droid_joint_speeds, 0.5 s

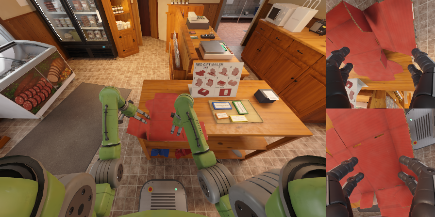R joints -17 -36 94 54 51 -137 -90, 446 -91 985, 9 1 -100, -93 36 -8, 79, tips 18 -51 147, 18 44 147, -18 45 147, -18 -44 147. L joints 5 -26 83 64 75 -143 -56, 494 160 1025, 19 -28 -94, 43 88 -18, 120, tips 19 68 147, 18 -68 147, -18 -68 147, -18 68 147. Torso joints 761. Base. Head 0 52. Camera 108 1 1601, 62 0 -79, 0 -100 0

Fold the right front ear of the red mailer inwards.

[0.12, -0.78, 0.02, 0.81, -0.09, 0.11, 0.51, 0.36, 0.000, 0.013, 0.001, 0.000, 0.000, 0.000, 0.000, -0.002, 0.002, 0.000, 0.000, 0.000, -0.35, 0.19, -0.44, 0.38, -0.32, -0.02, -0.34, 0.05, 0.000, 0.000, 0.000, 0.000, 0.000, 0.000, 0.000, 0.000, 0.000, 0.000, 0.000, 0.000, -0.003, 0.000, 0.000, 0.000, 0.00, 0.00]
